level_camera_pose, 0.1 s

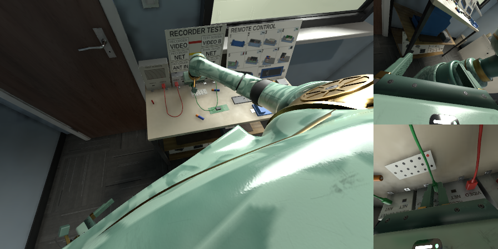R 29 542 570, -9 91 41, -98 -1 -20, 12. L -285 615 -66, 58 40 71, 81 -41 -42, 110. Base. Camera 1386, 0 88 48, 100 0 0
R507636392491591541402499480012 L429654234558540571581459458110 B500500500

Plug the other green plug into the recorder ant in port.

R507636393491591541402499480000
